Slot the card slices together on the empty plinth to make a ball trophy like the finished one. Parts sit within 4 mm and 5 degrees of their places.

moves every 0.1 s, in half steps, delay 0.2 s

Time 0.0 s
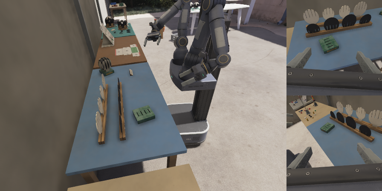C538 R509607550471542414409517539110e589538616 L546620428412547505512513598110e593534477

hold
B501503503
B504511511
B508522522
L499502494 B512534533
B515544542
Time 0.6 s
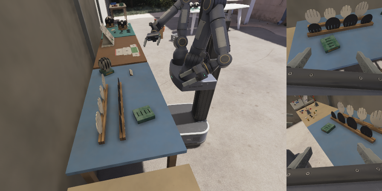C538 R508607547472541413409517537110e588538614 L548620425412547503510513599110e593534475

B517553550
B518559557
B520564562
B520564562
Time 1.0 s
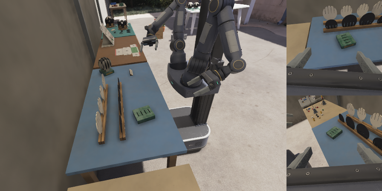C538 R502607516484542410405517525110e574538595 L556620400412547491497513599110e595534458

B520565563
B519561559
B518558556
B516551549
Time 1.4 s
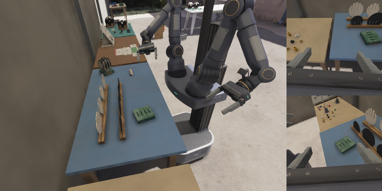C538 R500607471500542409402517507110e556538563 L574620368415547476479513597110e602534432

B514542542
R501498506 B512533532
B508522521
B504511510
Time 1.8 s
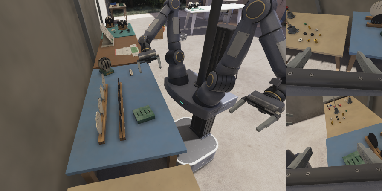C538 R504607438513542410402517494110e546538535 L592621346419547465466512593110e611534412

hold
hold
hold
hold
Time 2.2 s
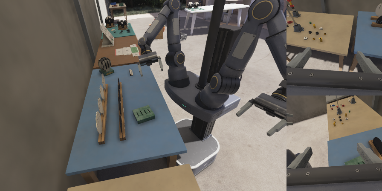C538 R505607432515542410402517491110e545538527 L596620342420547462464513592110e614534407

hold
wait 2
E495500
E477500
E447500
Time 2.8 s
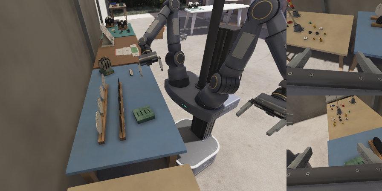C538 R505607432515542410402517491110e545538527 L596620342420547462464513592110e614534407

E413501
E382501
E362501
E355501
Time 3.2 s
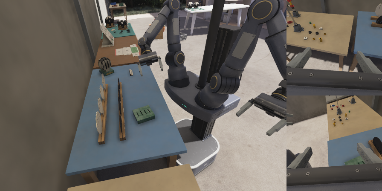C538 R505607432515542410402517491110e545538527 L596620342420547462464513592110e614534407

E359501
E377501
E406501
E443501
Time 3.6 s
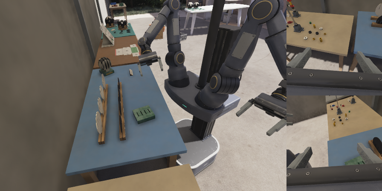C538 R505607432515542410402517491110e545538527 L596620342420547462464513592110e614534407

hold
hold
hold
hold
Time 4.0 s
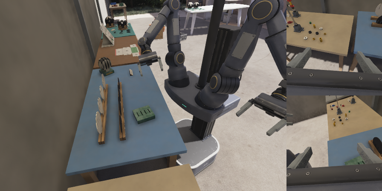C538 R505607432515542410402517491110e545538527 L596620342420547462464513592110e614534407

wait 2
R490502508502500500497
R478506518502500502490
R456512536504498504500
R438518550508496504480
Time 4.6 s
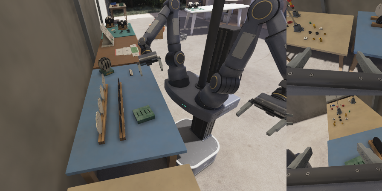C538 R505607433515542411402517491110e544538527 L596620342420547462464513592110e614534407

R418524564510496504500
R408526572510496506484
R402528579512496506500
R400528579512496506493
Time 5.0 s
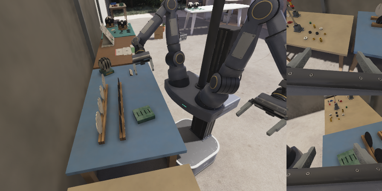C538 R492611442516547413402515490090e539538524 L596620342420547462464513592110e614534407

R400528579512498508500
R402528577512498508494
R402528579512498508500
R402528579512496506496
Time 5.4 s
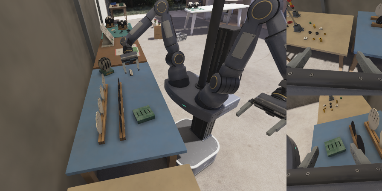C538 R472617459516554417401511489076e525539518 L596620342420547462464513592110e614534407

R402528579512498506500
R402528579512498508497
R404528577512498508500
R402526577512498508500
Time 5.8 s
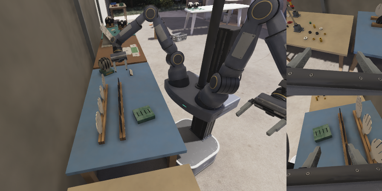C538 R451623475515562423401508487066e509545515 L596620342420547462464513592110e614534407

R402526577512498508500
R404526577510498508500
R412524568510498508500
R426520556508500506497
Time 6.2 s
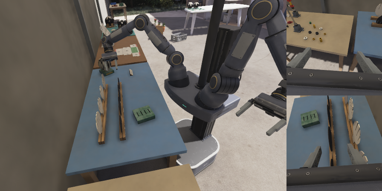C538 R430628491513569429401504485063e493558515 L595620342420547462464513592110e614534407

R446512540506500506500
R468506524
R486500512
hold
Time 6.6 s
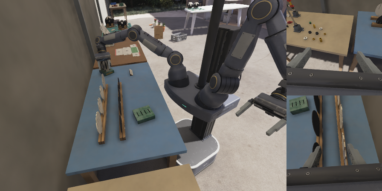C538 R415633504511574433401501484063e481574518 L595620342420547462464513592110e614534407

hold
hold
hold
hold
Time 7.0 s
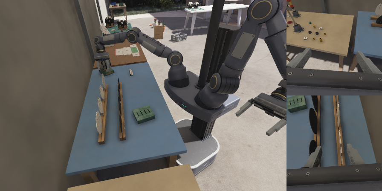C538 R413634505511574433401500484060e479577519 L595620342420547462464513592110e614534407

hold
hold
R504496500
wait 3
R498504494502500500496
R494512490502500500481
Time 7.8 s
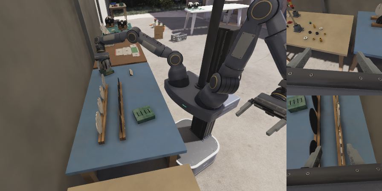C538 R413633505511574433401500485060e480576519 L595620342420547462464513592110e614534407

R488524480
R482536474500500502464
R484544468
R490544470500500500472
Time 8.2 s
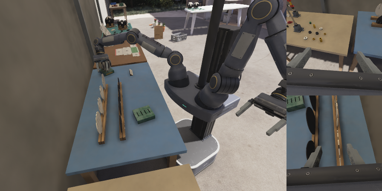C538 R411637503511574434401500484053e478578518 L595620342420547462464513592110e614534407

R498536478
R502522488
R504508494
R502500498
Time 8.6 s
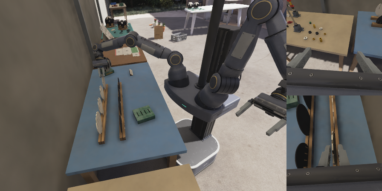C538 R409646497511574434401500484017e475582515 L595620342420547462464513592110e614534407

hold
R502498500500500502483
hold
hold
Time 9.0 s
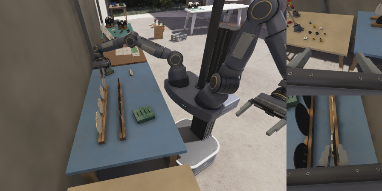C538 R409647497511574434401500484017e475582515 L595620342420547462464513592110e614534407

hold
hold
hold
R502484502
R502466500
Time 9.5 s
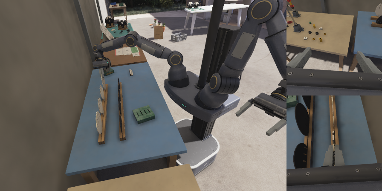C538 R409646497510575434401499484002e476582515 L595620342420547462464513592110e614534407

R504436500
R506410498
R512384494500498500500
R522378488
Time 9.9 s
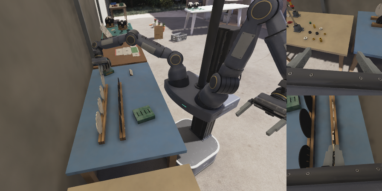C538 R409637497510575434401499485002e477579515 L595620342420547462464513592110e614534407

R540384478500496500500
R560398466500494500500
R580434456500494500500
R596468445500492500500e584410480
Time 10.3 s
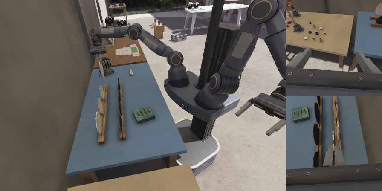C538 R416611492512575435402500482002e486565513 L595620342420547462464513592110e614534407

R608492439500490498500
R618500435500490498500
R618504435500490500500
R618504435500488500500
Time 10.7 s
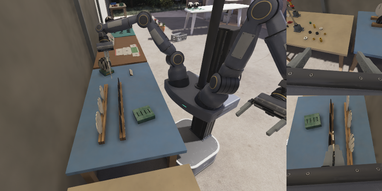C538 R435608481515575435403500477002e499551510 L595620342420547462464513592110e614534407

R620504433500488498500
R614506435500490498500
R610510427500490500500
R606514419500492500500
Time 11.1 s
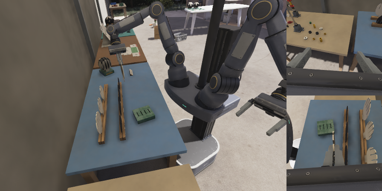C538 R459609468520575437405500470002e519540514 L596620342420547462464513592110e614534407

R590524408500494500500
R573534398
R555542394
R547546392
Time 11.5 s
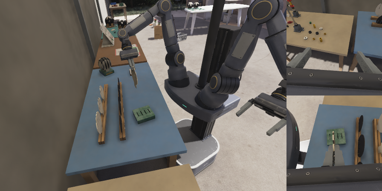C538 R479613450523575438406500465002e530538518 L596620342420547462464513592110e614534407

R537552400
R532560412498500500500
R524568434
R516570454
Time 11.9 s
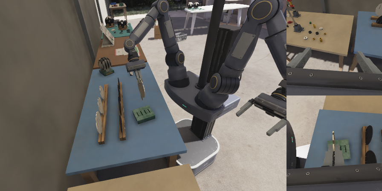C538 R489624428524575438407500464002e524538512 L596620342420547462464513592110e614534407

R506558476
R500540494
R500522500
hold
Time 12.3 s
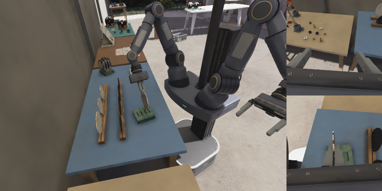C538 R492638420524574438407500464002e514541501 L596620342420547462464513592110e614534407

hold
hold
R500498502
hold
R498498504
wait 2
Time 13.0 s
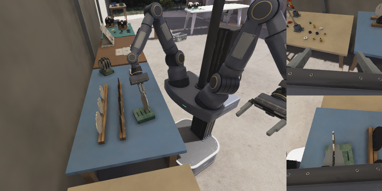C538 R492639420523574438407500465002e513541501 L596620342420547462464513592110e614534407

hold
R502502500
R502504500
R502506500
R502508500
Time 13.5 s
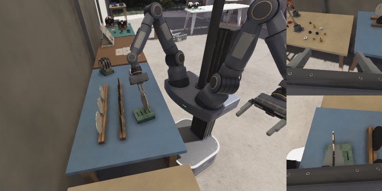C538 R491639420523574437406500465002e513541501 L596620342420547462464513592110e614534407

R500510500
R500512502
R502512502
R502512502
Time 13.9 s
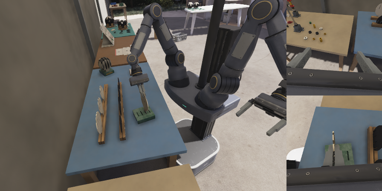C538 R491641420523574437406500465002e511542500 L596620342420547462464513592110e614534407

R500512502
R500512502
R500512502
R502512502
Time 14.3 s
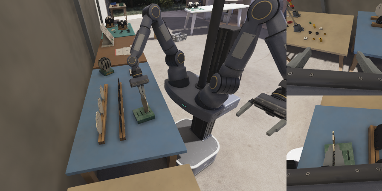C538 R492643420524574437407500464002e510543499 L596620342420547462464513592110e614534407

R502512502
R500508502
R500504500
hold
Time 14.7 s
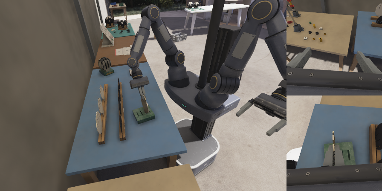C538 R492646420523574437406500465002e509544499 L596620342420547462464513592110e614534407

hold
R500502502
R500500502
hold
hold
